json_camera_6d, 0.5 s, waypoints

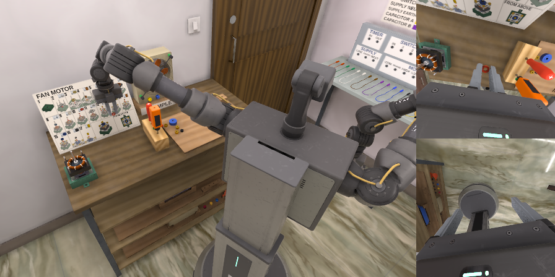R 560 145 1118, -3 74 68, 81 41 -42, 110. L -430 -121 1188, -2 74 68, 84 -35 40, 17. Base. Camera 1762, 2 -74 -67
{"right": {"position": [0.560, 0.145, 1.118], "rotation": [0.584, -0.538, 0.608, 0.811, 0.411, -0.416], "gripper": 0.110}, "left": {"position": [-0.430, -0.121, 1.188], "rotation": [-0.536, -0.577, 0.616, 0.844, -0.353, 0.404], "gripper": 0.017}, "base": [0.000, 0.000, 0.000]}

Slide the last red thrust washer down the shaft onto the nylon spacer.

{"right": {"position": [0.560, 0.145, 1.118], "rotation": [0.584, -0.538, 0.608, 0.811, 0.411, -0.416], "gripper": 0.110}, "left": {"position": [-0.546, -0.006, 1.082], "rotation": [-0.536, -0.578, 0.615, 0.844, -0.349, 0.408], "gripper": 0.010}, "base": [0.000, 0.000, 0.000]}
